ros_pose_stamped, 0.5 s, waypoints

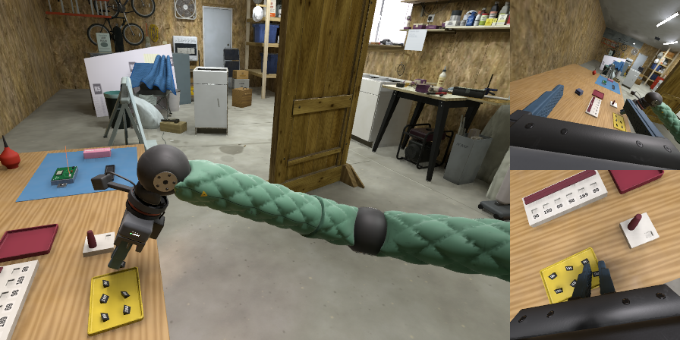R 714 445 47, 17 45 -87, 95 -33 2, 14. L 359 731 300, 100 2 -7, 3 -99 14, 110. Camera 209 459 443, 78 -48 -41, -51 -86 5
right_pose: {position: {x: 0.7143, y: 0.4455, z: 0.0473}, orientation: {x: -0.787, y: -0.564, z: -0.209, w: 0.139}}
right_gripper: {position: 0.0139}
left_pose: {position: {x: 0.3587, y: 0.7308, z: 0.2996}, orientation: {x: 0.730, y: 0.059, z: 0.680, w: 0.042}}
left_gripper: {position: 0.1100}

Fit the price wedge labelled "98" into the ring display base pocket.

right_pose: {position: {x: 0.8195, y: 0.4528, z: 0.0526}, orientation: {x: -0.749, y: -0.635, z: -0.179, w: 0.064}}
right_gripper: {position: 0.0000}
left_pose: {position: {x: 0.3588, y: 0.7311, z: 0.2999}, orientation: {x: 0.730, y: 0.059, z: 0.680, w: 0.042}}
